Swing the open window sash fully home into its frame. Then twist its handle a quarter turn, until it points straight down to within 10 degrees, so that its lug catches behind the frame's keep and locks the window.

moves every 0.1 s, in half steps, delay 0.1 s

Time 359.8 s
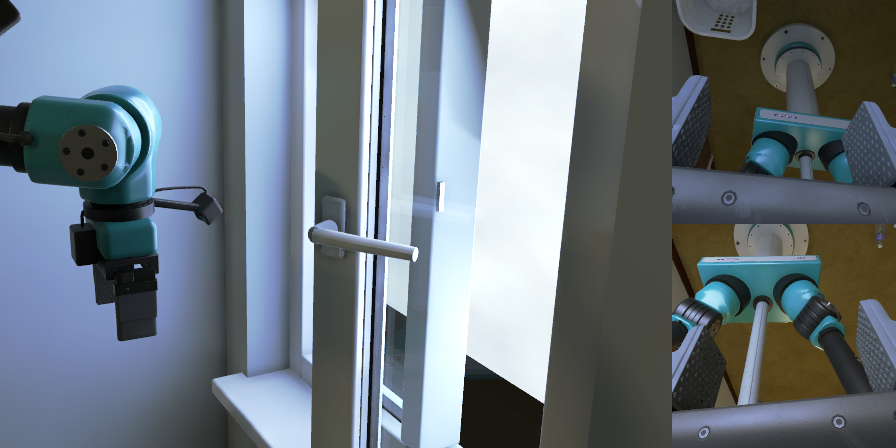C516 R431532358500600501559500419094 L446588454500600500546500411094

hold
L510500497497498490500
L524498495492496474500
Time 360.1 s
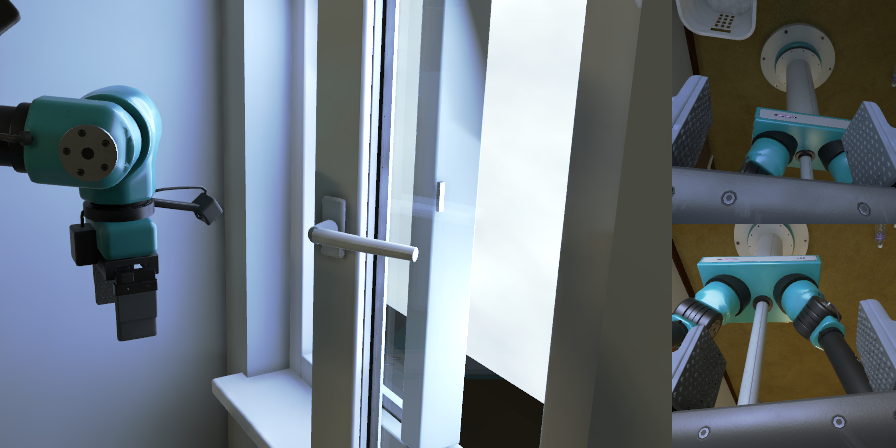C516 R431532358500600501559500419094 L446588454501600500546500411094

L538496492485494459500
L553494487480490443500
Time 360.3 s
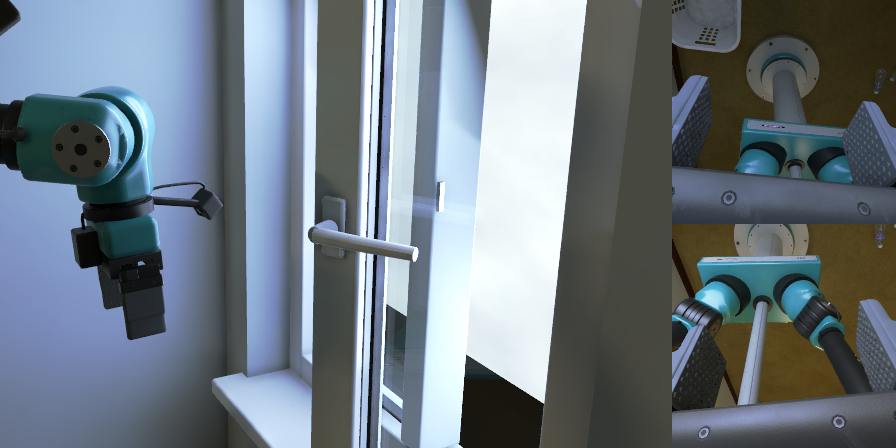C516 R431532358500600501559500419094 L449588453512599496547491412094

L563492484478486435500
L565488484476482433500
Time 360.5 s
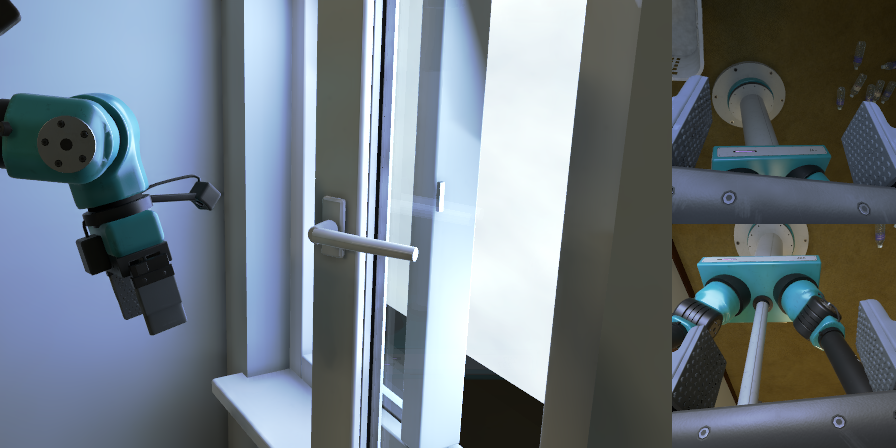C516 R431532358500600501559500419094 L456587451535593490547473416094

L565488484476478435500
L565486484476474435500
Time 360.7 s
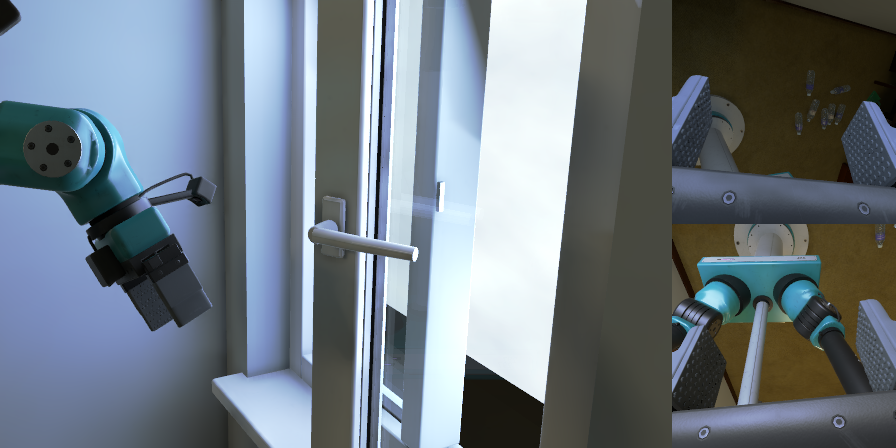C516 R431532358500600501559500419094 L463586450557581485544455422094

L567486486476470437500
L565486490476468439500
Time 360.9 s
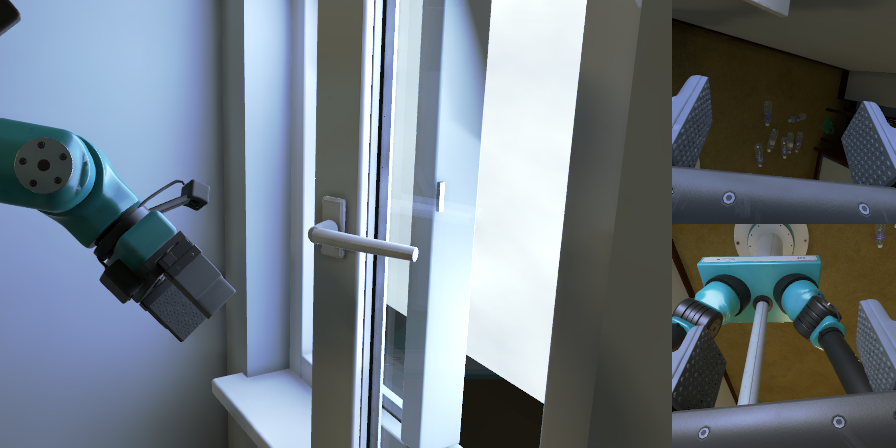C516 R431532358500600501559500419094 L470585448575564485539439431094

L564486490478464441500
L562486492481460445500
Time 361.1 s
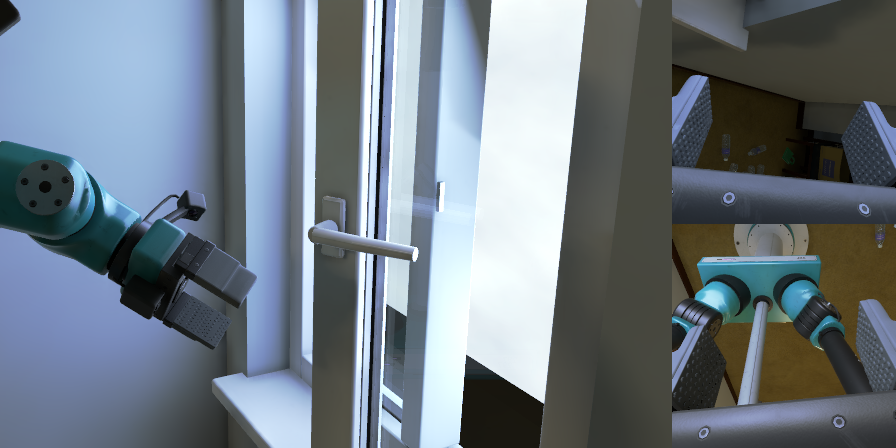C516 R431532358500600501559500419094 L477583447589545491532425441094

L562486490483458447500
L562488492485454449500
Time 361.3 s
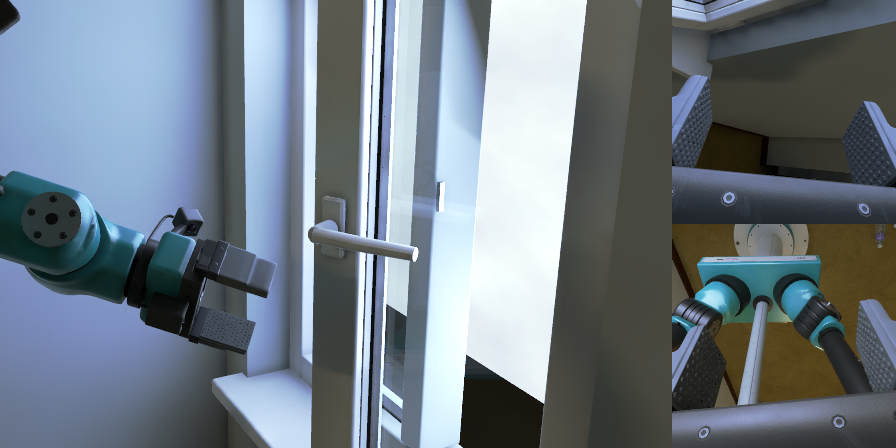C516 R431532358500600501559500419094 L484581446597526503524416451094

L560488492487452451500
L558490494489448453500
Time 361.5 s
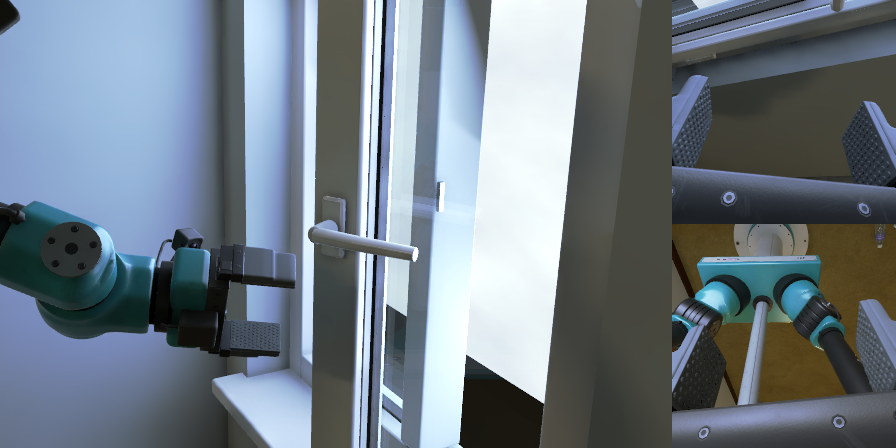C516 R431532358500600501559500419094 L491580445598508519516410459094

L552490495489446455500
L548492495491446454500
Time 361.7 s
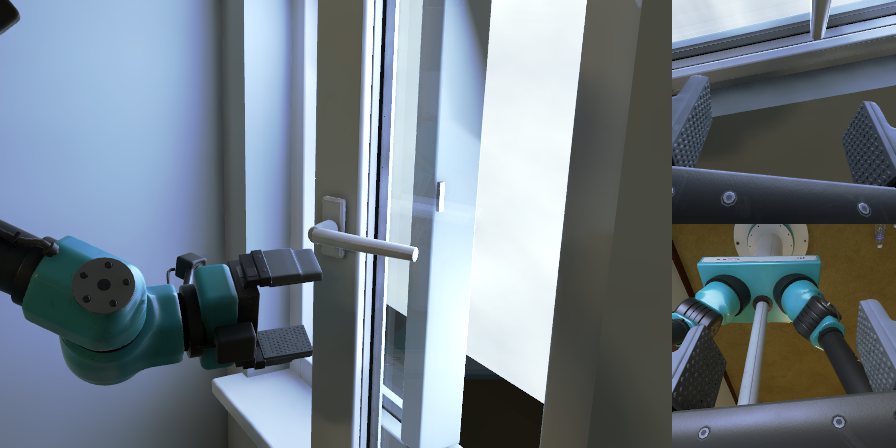C516 R431532358500600501559500419094 L497579445593493537507406465094

L544492495491444454500
L542492495491442454500
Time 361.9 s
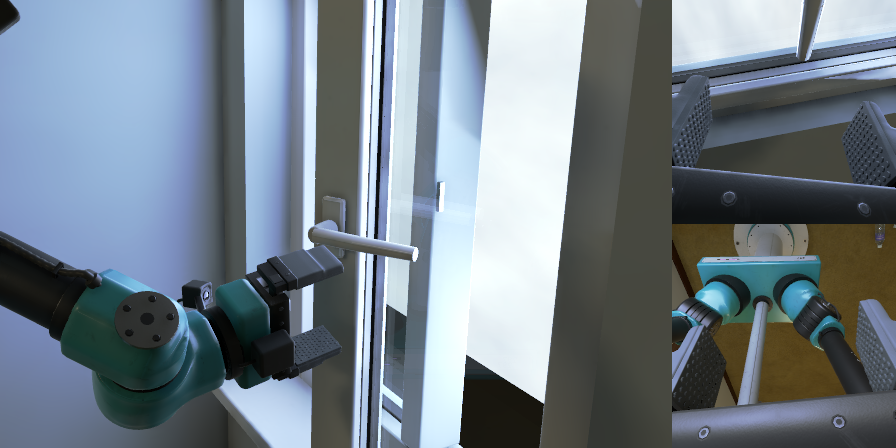C516 R431532358500600501559500419094 L503577444577477560495405470094

L532494496494448460500
L522500495494460470500
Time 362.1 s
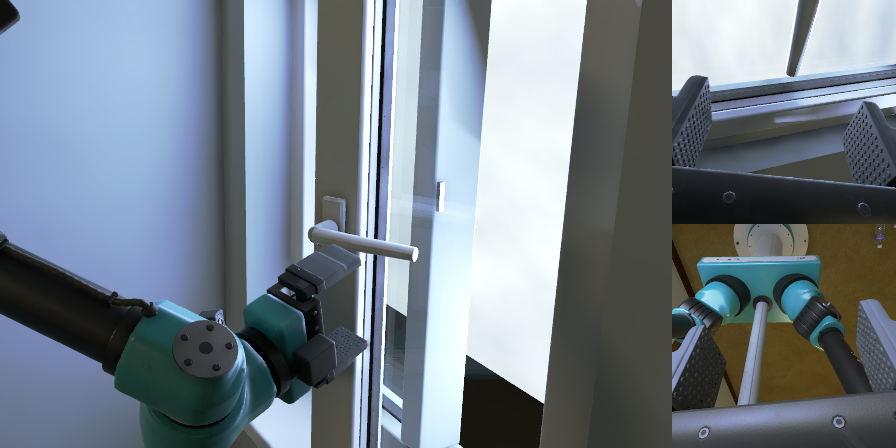C516 R431532358500600501559500419094 L506576444564470571488405471094

L510500495497476482500
hold
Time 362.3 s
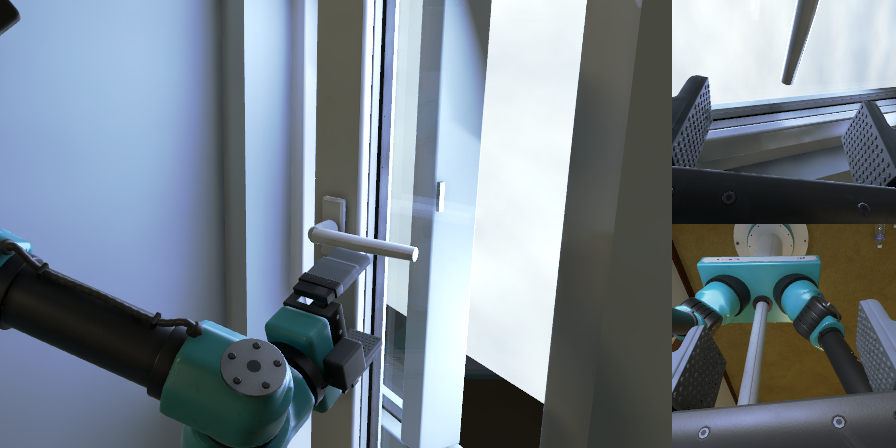C516 R431532358500600501559500419094 L508576444551466579483406471094

L500502500500498498500
hold
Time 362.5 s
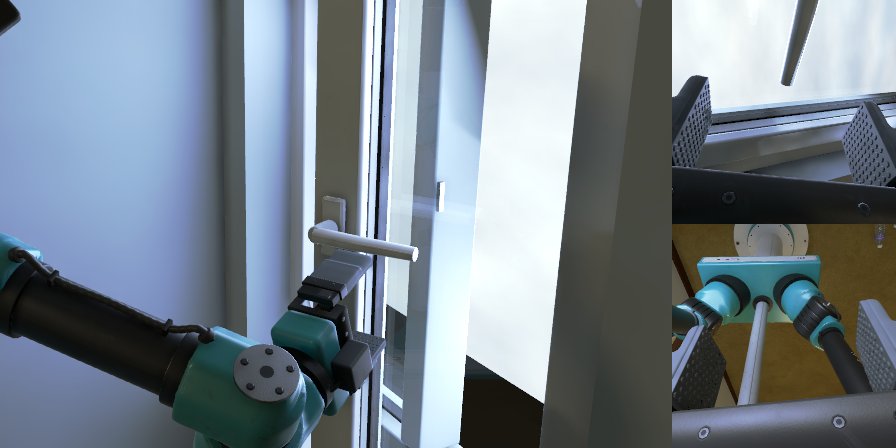C516 R431532358500600501559500419094 L508576444549466580482406470094

L500500500500500500460
L507490516500500500460
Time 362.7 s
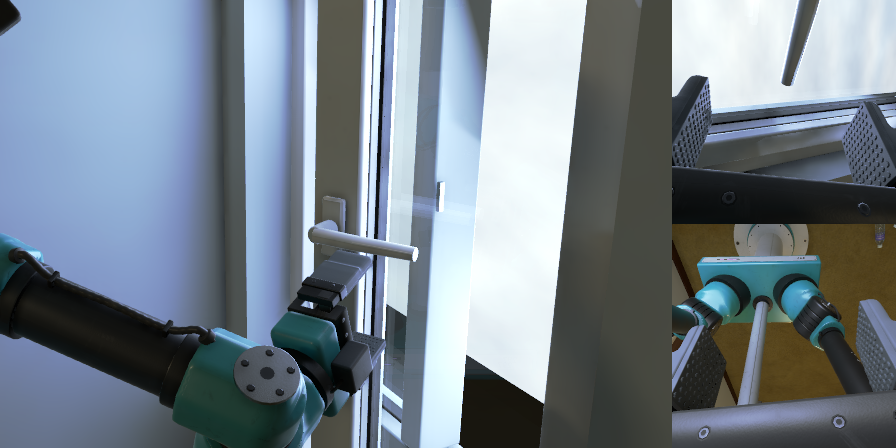C516 R431532358500600501559500419094 L508577444549466580482406470094

L520478539500500500460
L530470556500500500460
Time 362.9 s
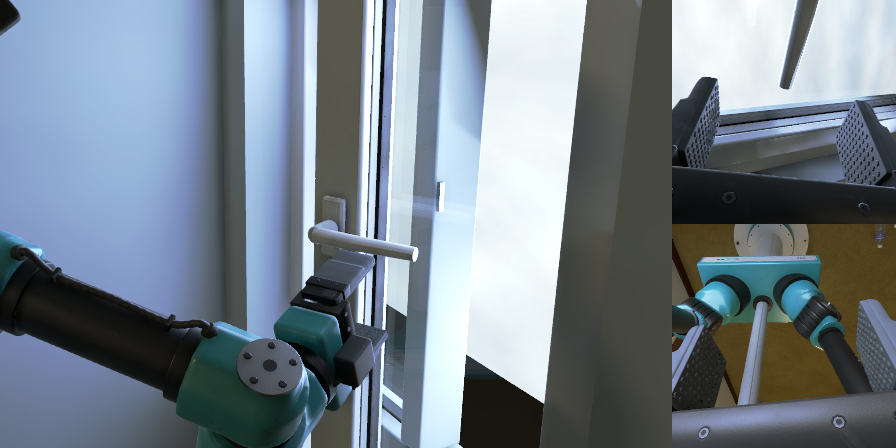C516 R431532358500600501559500419094 L510574448548466580482406471074

L534466562500500500466
L530468558
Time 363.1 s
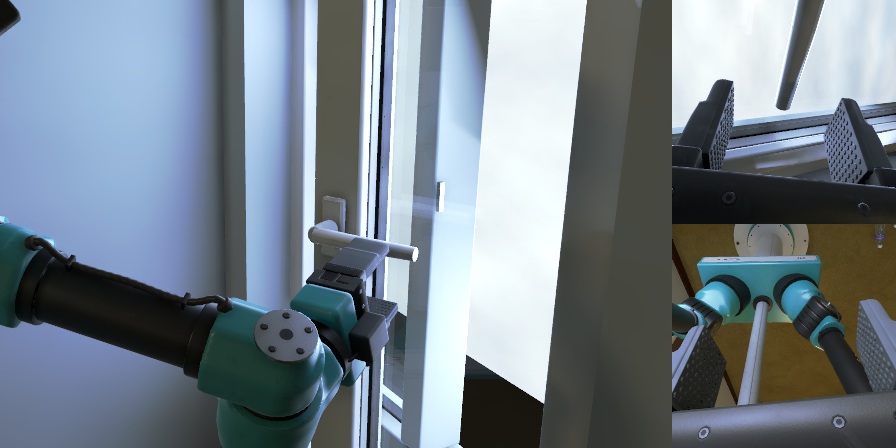C516 R431532358500600501559500419094 L512572452548466580482406471061

L525476547
L520484535
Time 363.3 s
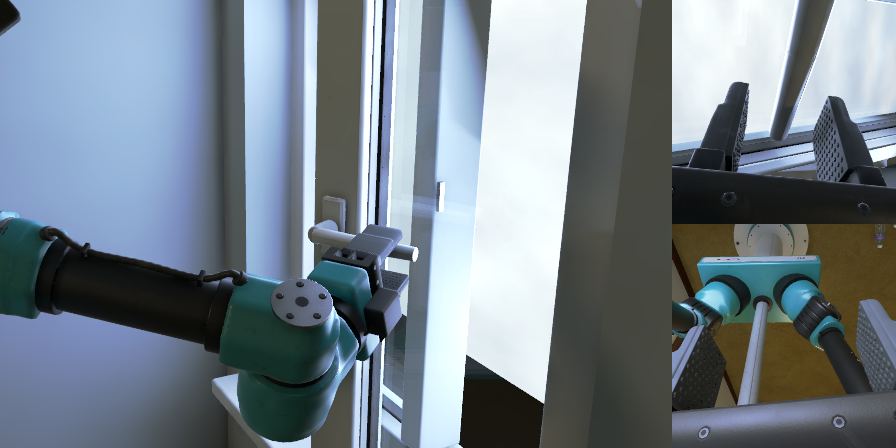C516 R431532358500600501559500419094 L516568458548466581482406471043

L513490523
L507494510
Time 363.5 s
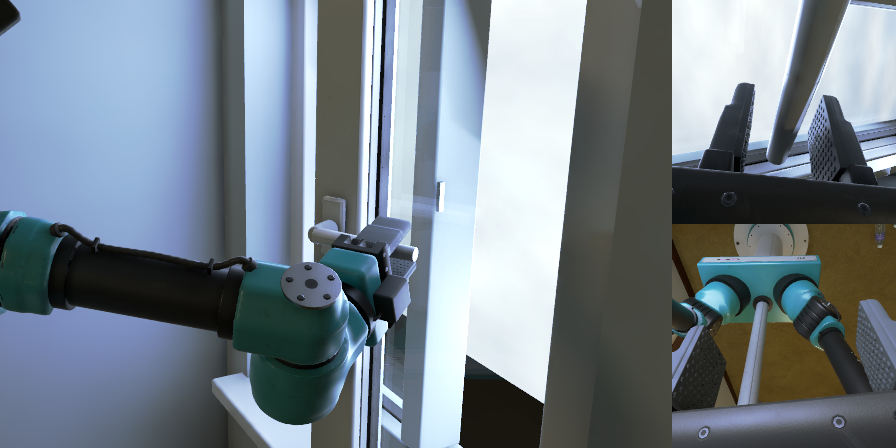C516 R431532358500600501559500419094 L518567462548466581482406471040

hold
hold
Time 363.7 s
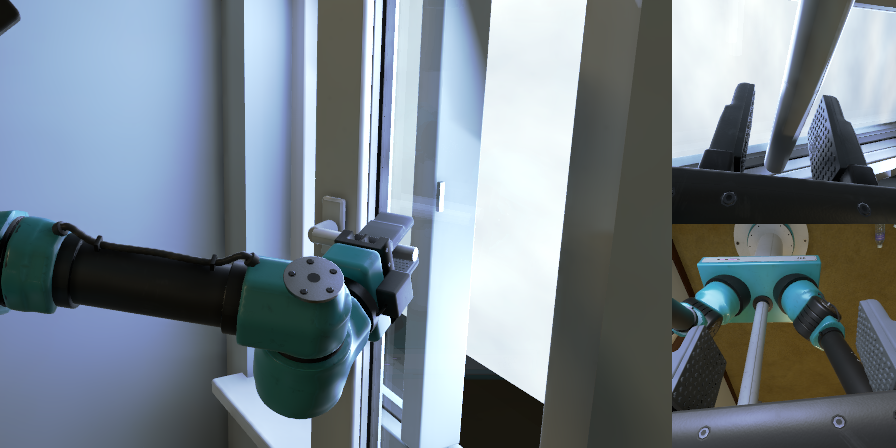C516 R431532358500600501559500419094 L518566463548466581482406471040

L500500500500500500460
hold
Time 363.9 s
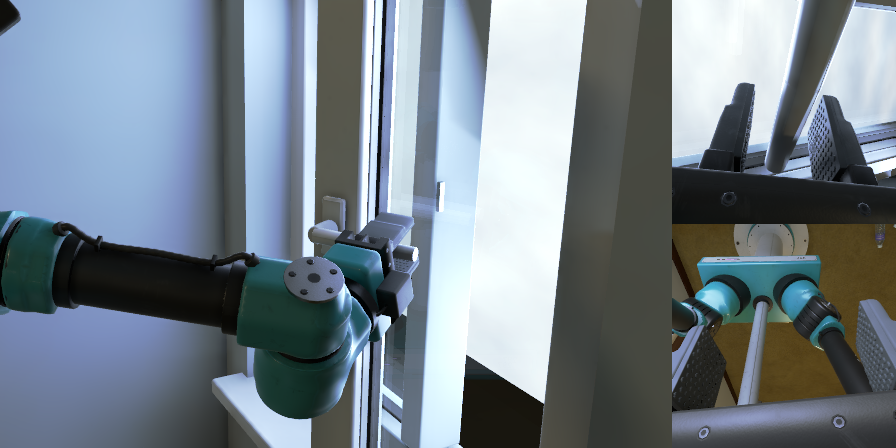C516 R431532358500600501559500419094 L518567463548466580482406471040

hold
hold
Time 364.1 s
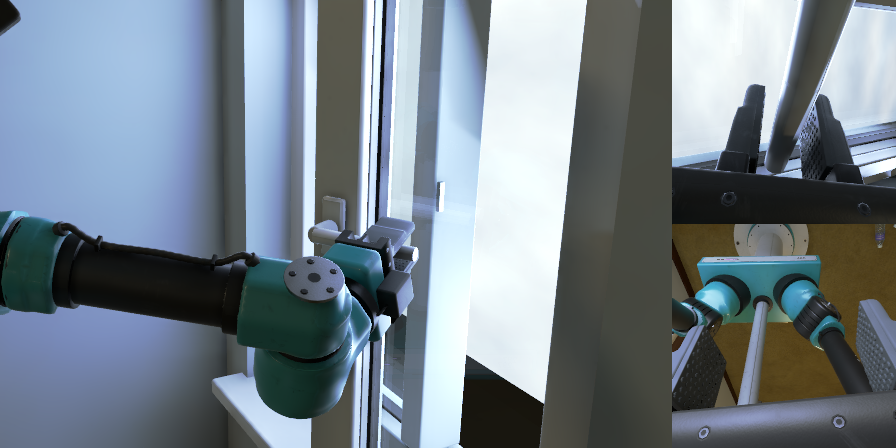C516 R431532358500600501559500419094 L518566463548466581482406471023

hold
hold
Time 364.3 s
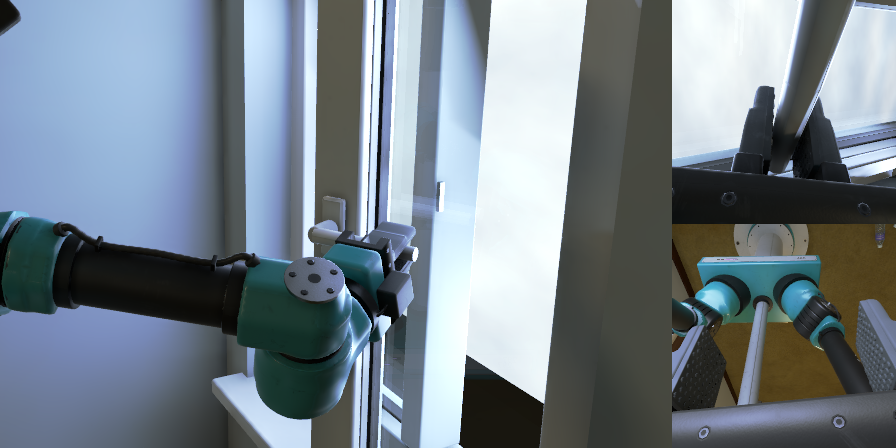C516 R431532358500600501559500419094 L518567463548466580483406470017

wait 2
L507500514500508498500
L516500529500518498500
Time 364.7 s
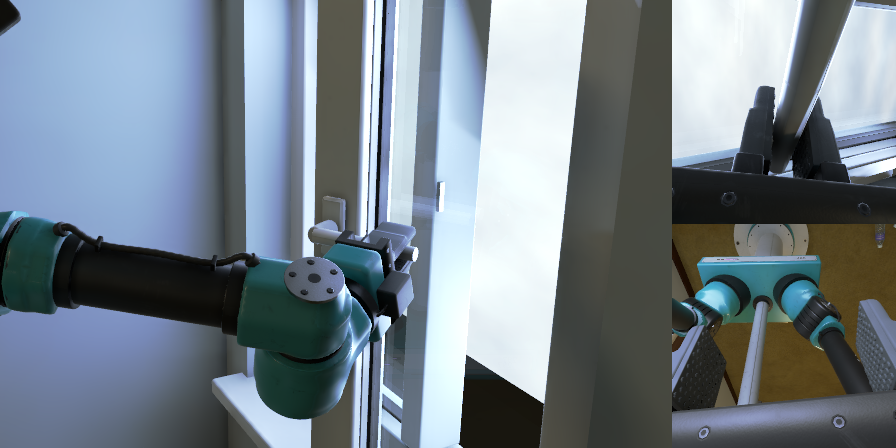C516 R431532358500600501559500419094 L518567463548466580483406470016

L527500548500528498500
L536500556498534498500
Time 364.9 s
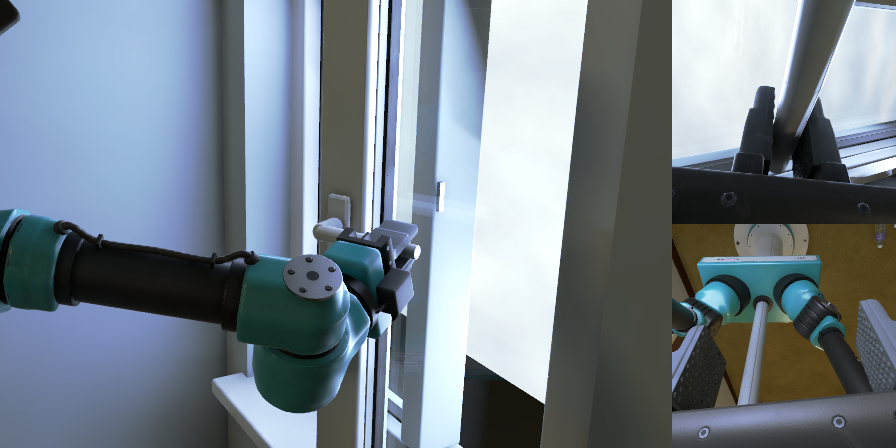C516 R431532358500600501559500419094 L520567466553465577481406471016

L542500558498536498500
L543500551498534498500
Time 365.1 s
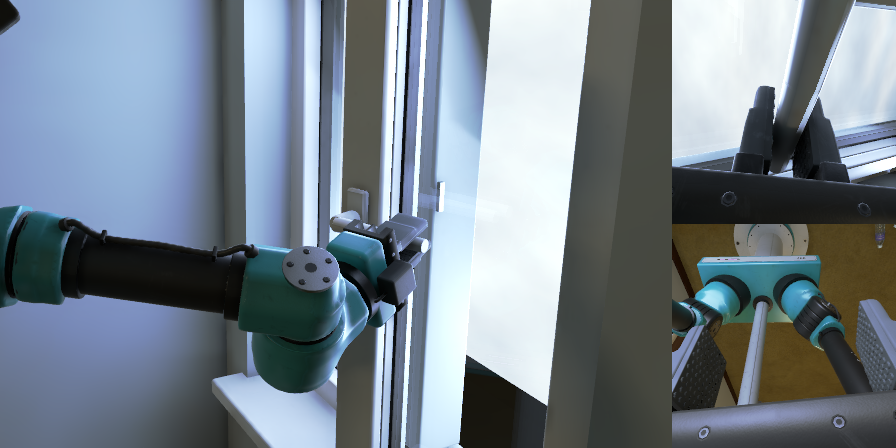C516 R431532358500600501559500419094 L524567472563466569477406474016

L543500543500530498500
L536500536498524498500
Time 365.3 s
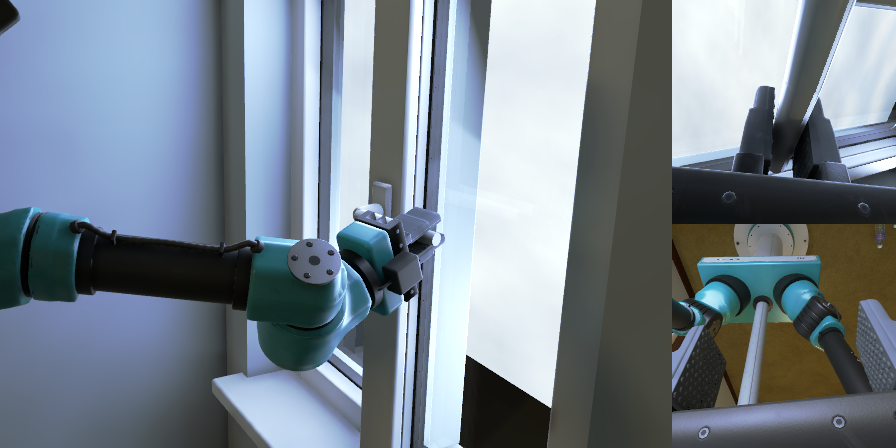C516 R431532358500600501559500419094 L529567478572466560474406477016

L528500524498518500500
L523500519498514498500
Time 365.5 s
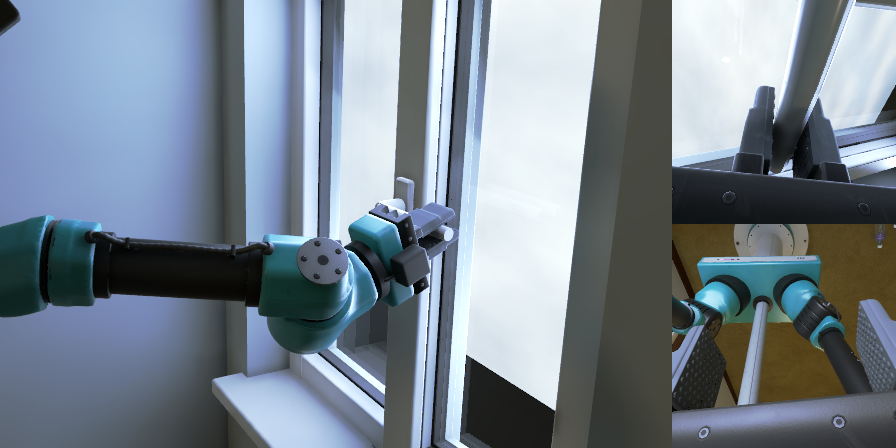C516 R431532358500600501559500419094 L533567482578466552472406480016

L521500517498512498500
L517500513498510498500
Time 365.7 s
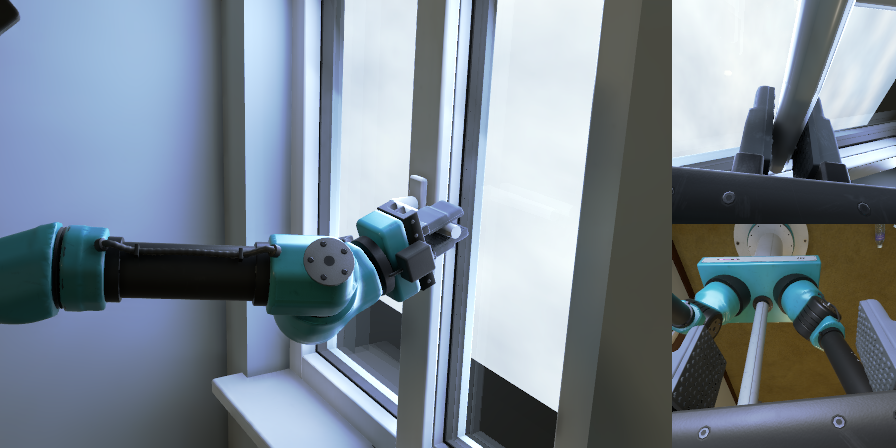C516 R431532358500600501559500419094 L536567484582466547471406482016

L509500509498506498500
hold
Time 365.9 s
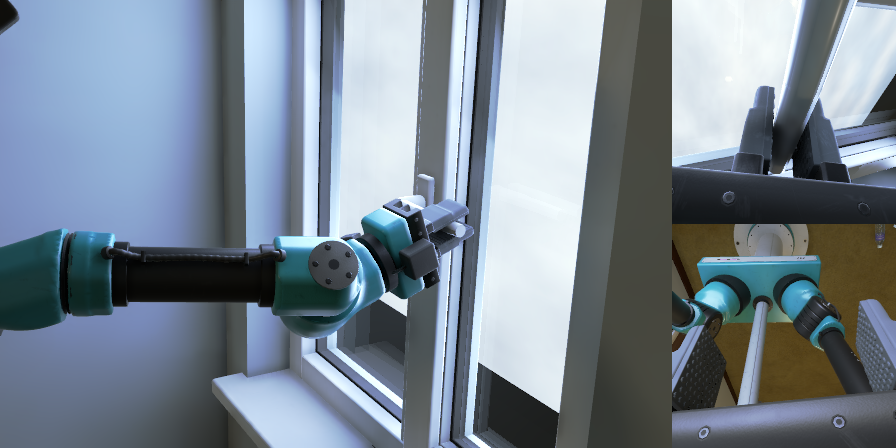C516 R431532357500600501559500419094 L537567485583466544470406483017

hold
L508512505510500505500
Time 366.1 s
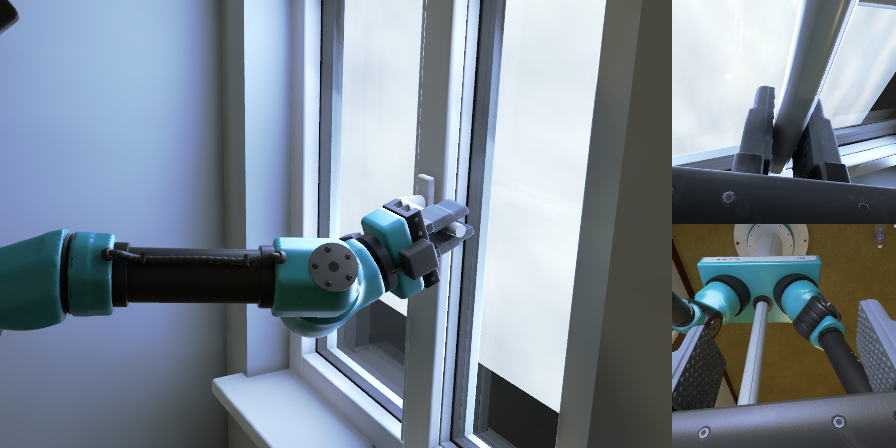C516 R431532357500600501559500419094 L537567485583465543470406483016

L506526504525496514500
L504546506546496525500
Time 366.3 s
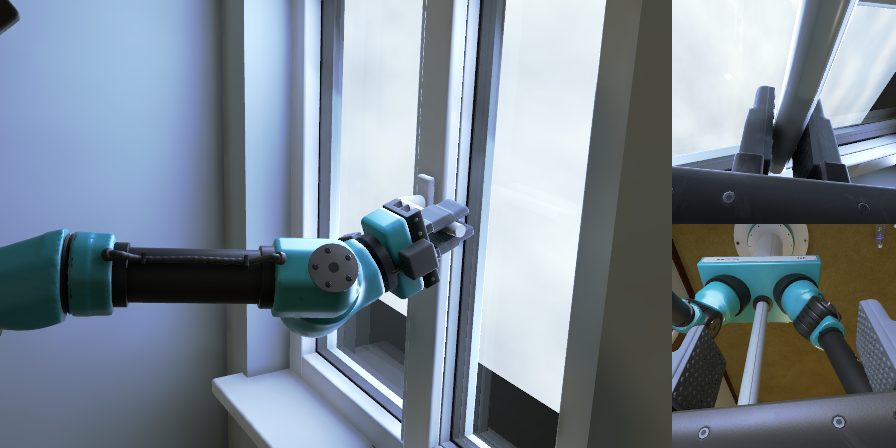C516 R431532357500600501559500419094 L538567485583465543470406482016

L503560512558496532500
L499562518560496534500
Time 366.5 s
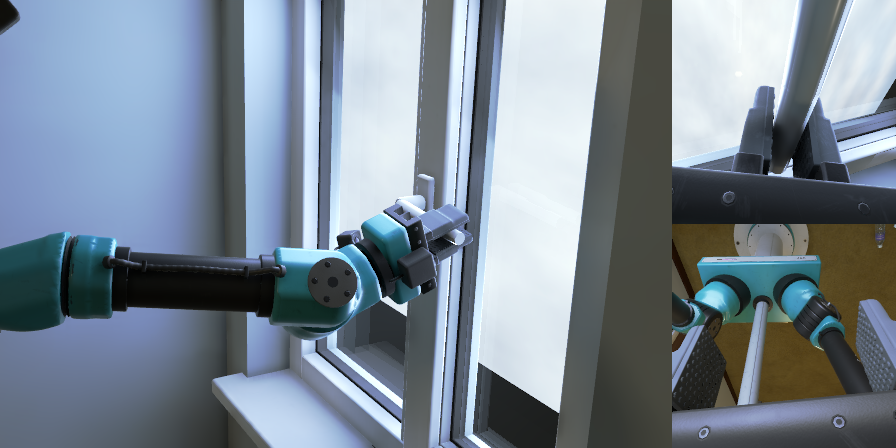C516 R431532357500600501559500419094 L538570485586465538476408470017

L496560524562494534500
L492556531562494534500
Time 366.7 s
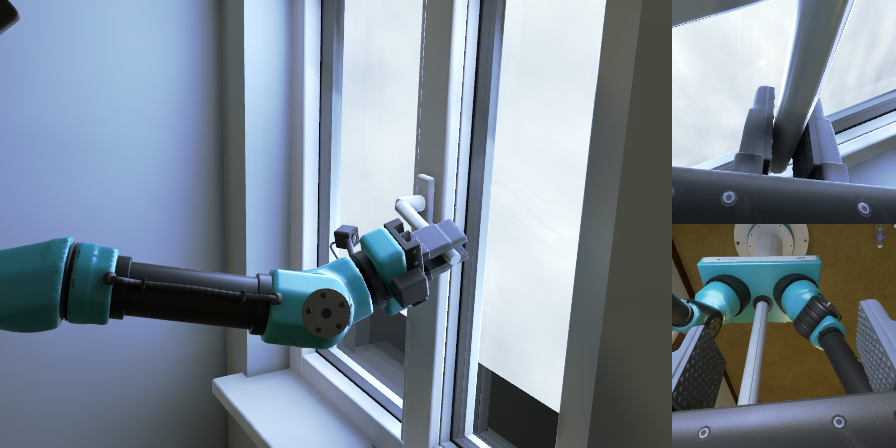C516 R431532357500600501559500419094 L537575485589468531486414452017

L490552537562494534500
L487548543562492532500
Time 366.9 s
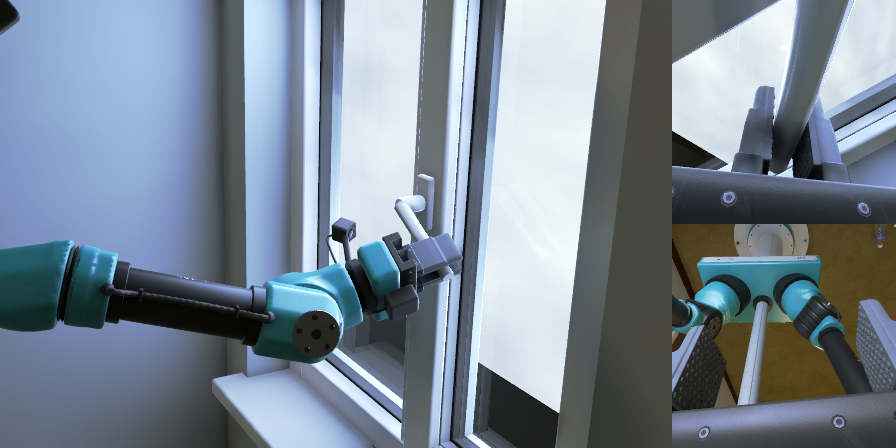C516 R431532357500600501559500419094 L536580487593472525494424435017

L485544547562492532500
L483538551564494530500
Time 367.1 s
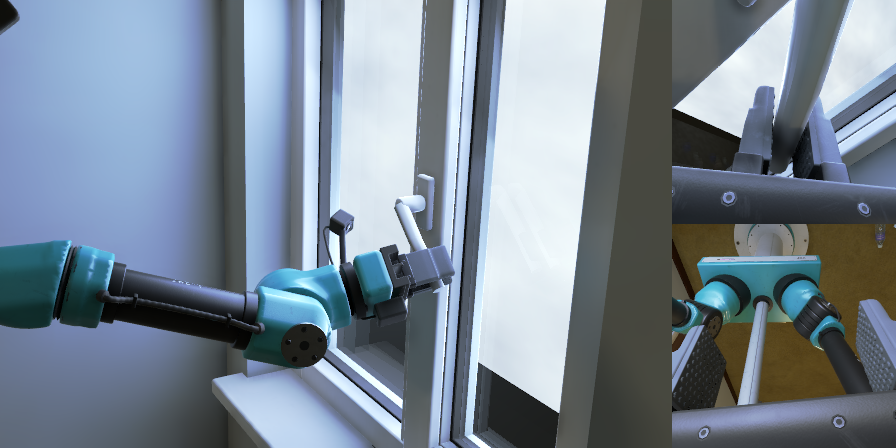C516 R431532357500600501559500419094 L535584490596478520502438422017

L481532555564494528500
L480524557564494530500
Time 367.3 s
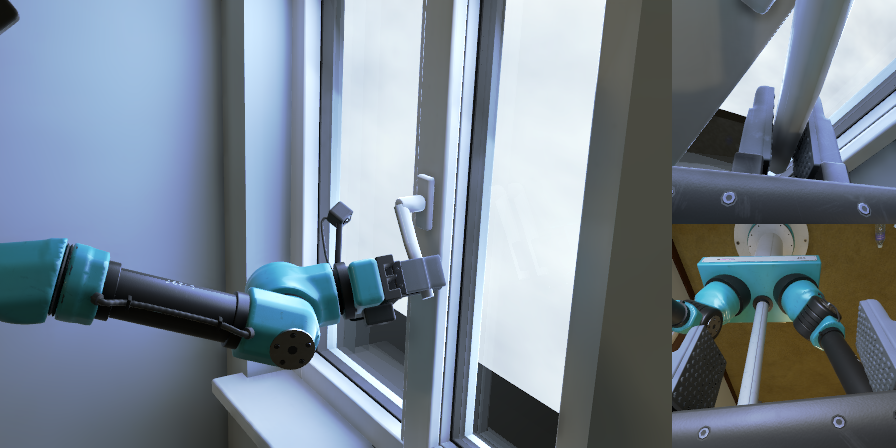C516 R431532357500600501559500419094 L533588493598486516508456411017

L480518559564494528500
L483510553554496523500
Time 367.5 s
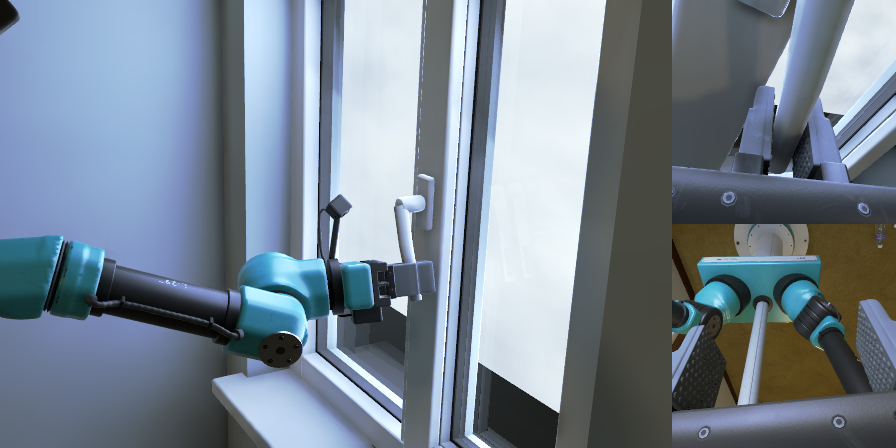C516 R431532357500600501559500419094 L530591499599496514513481403017

L487504545543496515500
L494500534529496508500
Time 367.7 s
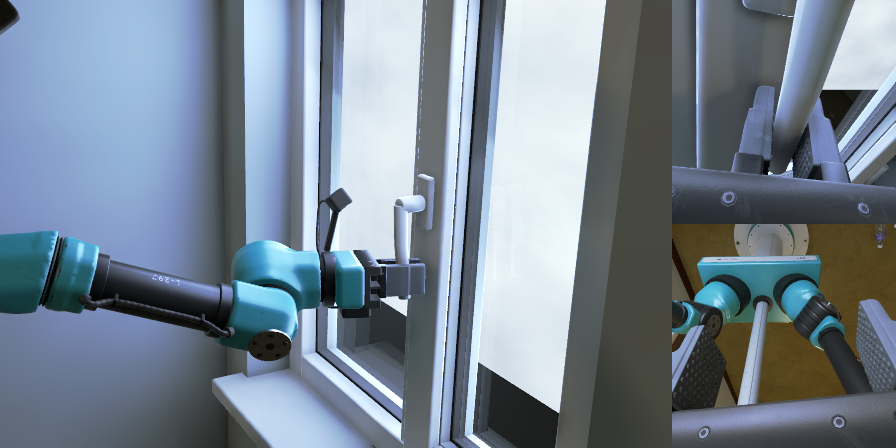C516 R431532357500600501559500419094 L528592501599501514514494401017

hold
L501498520
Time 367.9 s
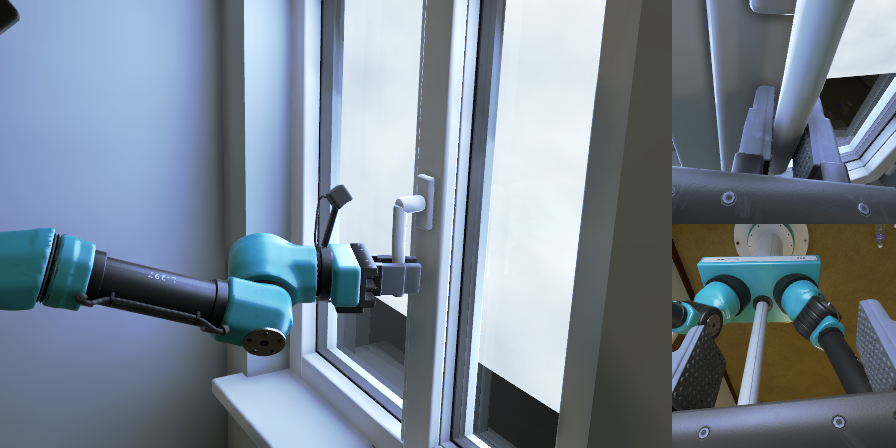C516 R431532357500600501559500419094 L527592503599504514514502401017

hold
L501498518510498497526
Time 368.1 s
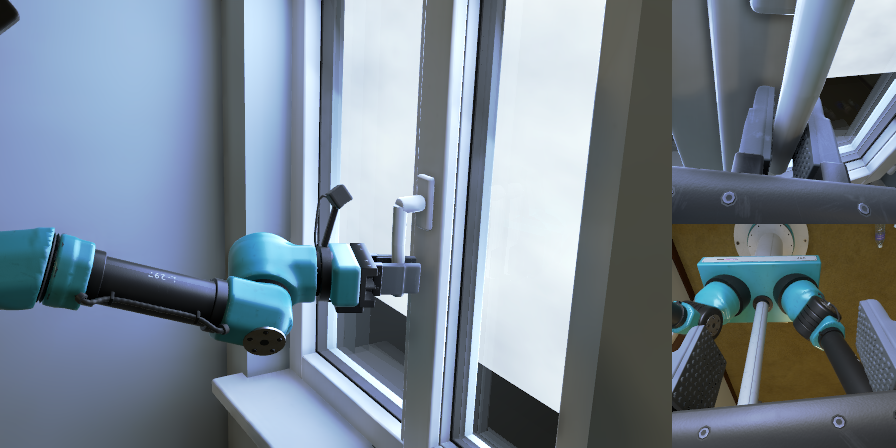C516 R431532357500600501559500419094 L527592503599504514514502401017

L503498510506498496500
L502498504500498492500
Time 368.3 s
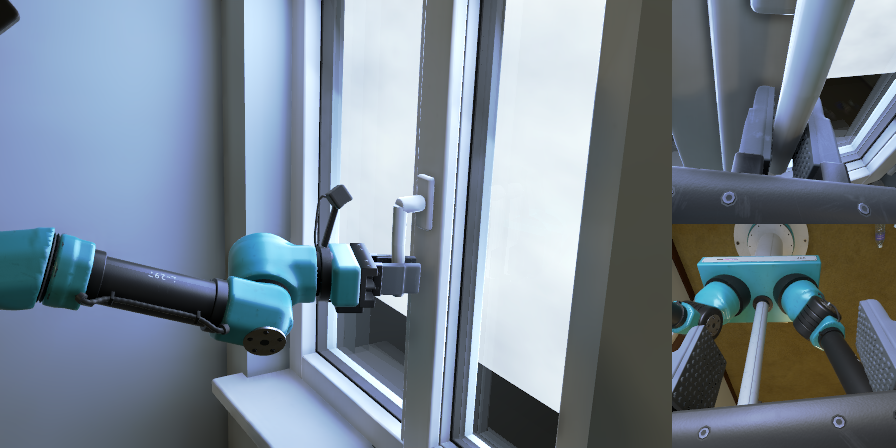C516 R431532357500600501559500419094 L527592503599504514514502401016

L500500492498500494500
L490500493500500498520
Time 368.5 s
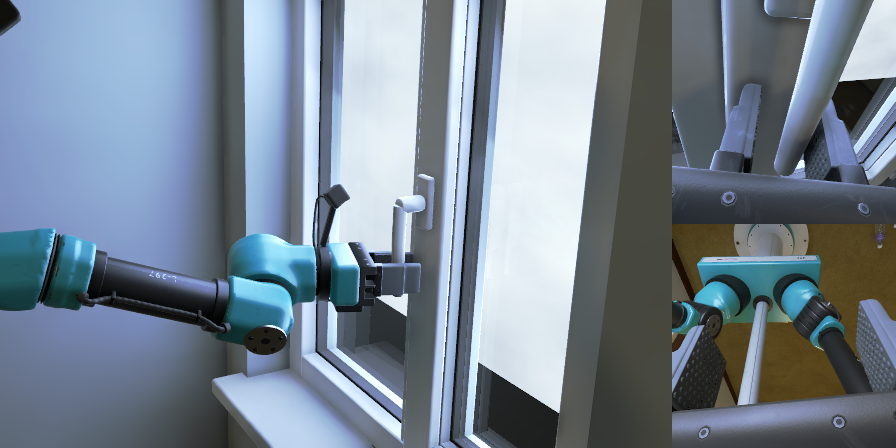C516 R431532358500600501559500420094 L527592504599501515515500401037

R500500500 L465498492
L441498490502500500540
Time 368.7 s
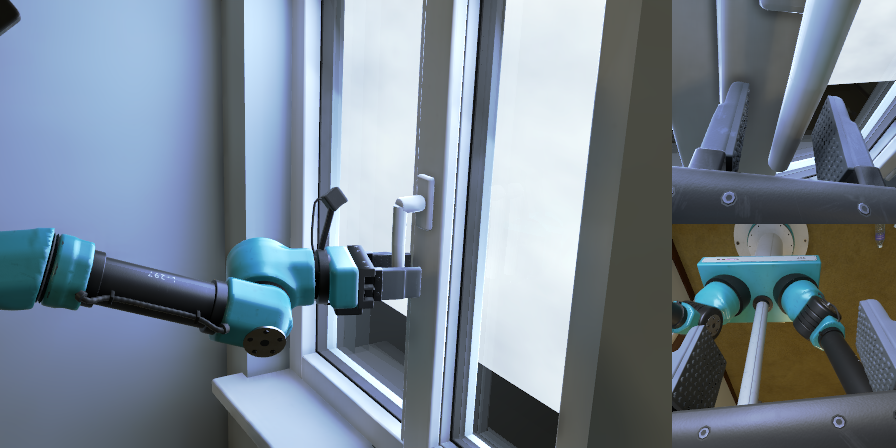C516 R431532358500600501559500419094 L526592503599501515515499401051

L419500489502500500537
L407500486
